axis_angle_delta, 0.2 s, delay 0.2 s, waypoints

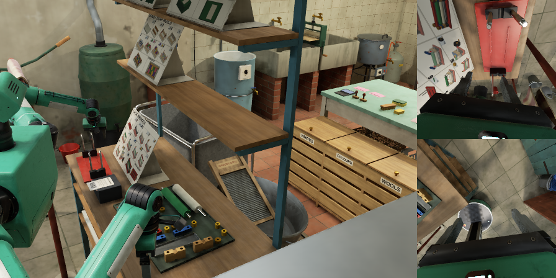R 505 -278 1186, 0 0 -100, 0 -100 0, 110. L 140 797 1060, -6 39 -92, -99 -14 1, 62. Base. Camera 621 -1097 1957, 5 90 -44, 100 -5 0

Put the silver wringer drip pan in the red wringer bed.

right position: 0.0 0.0 0.0; rotation: 0.87 -0.49 0.00 0.1
left position: 2.9 -4.4 0.2; rotation: -0.37 -0.06 -0.93 5.4
base: 0.0 0.0 0.0
